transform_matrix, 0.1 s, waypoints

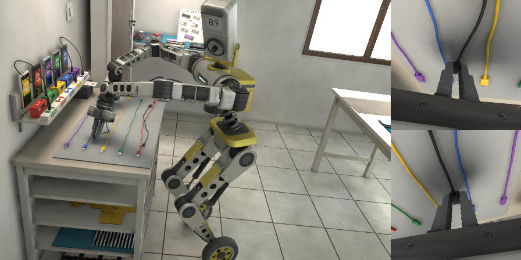R 423 -411 48, -12 -37 -92, 91 -41 5, 15. L 579 -12 40, 30 24 -92, -74 67 -7, 11. Base. Camera 739 1366 792, -37 -81 -45, -93 36 13
right matrix: 0.395 0.911 -0.116 0.423 0.836 -0.409 -0.366 -0.411 -0.381 0.048 -0.923 0.048; gripper: 0.015
left matrix: -0.598 -0.743 0.301 0.579 -0.705 0.666 0.244 -0.012 -0.381 -0.067 -0.922 0.040; gripper: 0.011
base: 0.000 0.000 0.000

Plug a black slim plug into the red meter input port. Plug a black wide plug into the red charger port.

right matrix: 0.450 0.889 -0.078 0.427 0.827 -0.449 -0.338 -0.398 -0.336 0.088 -0.938 0.057; gripper: 0.000
left matrix: -0.556 -0.774 0.304 0.579 -0.759 0.622 0.194 -0.011 -0.339 -0.123 -0.933 0.052; gripper: 0.006
